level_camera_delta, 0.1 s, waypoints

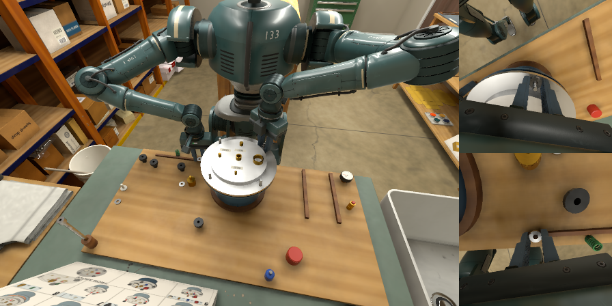R -127 643 564, 0 100 -1, -100 0 1, 20. L 110 507 498, -1 100 0, 64 0 -76, 20. Base. Camera 676, -1 74 68, 100 1 0

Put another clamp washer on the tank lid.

R501500500501500499511 L500500500500500499510 B500500500
